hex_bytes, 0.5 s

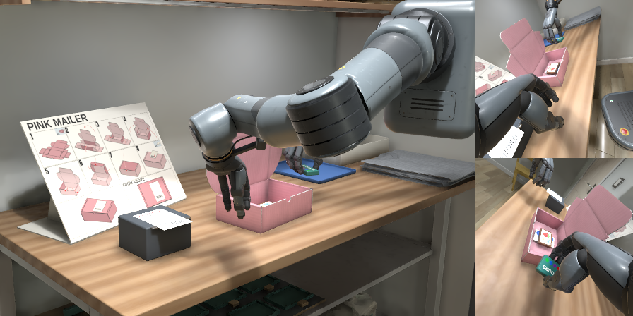R 196 382 1511, 0 100 -1, -89 0 -45, 35, tips 17 19 124, 26 71 125, 6 71 124, -15 70 121. L 14 378 1142, 18 98 -1, -8 0 -100, 31, tips 17 -23 124, 26 -71 125, 6 -71 125, -15 -71 121. Base. Camera 1292, 0 23 97, 100 -1 0

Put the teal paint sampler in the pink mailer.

9A1D7B80B81A7F54B5C94800800800800800800800800800800800800800800800800800800AC8800800800800800800800800800800800800800800800
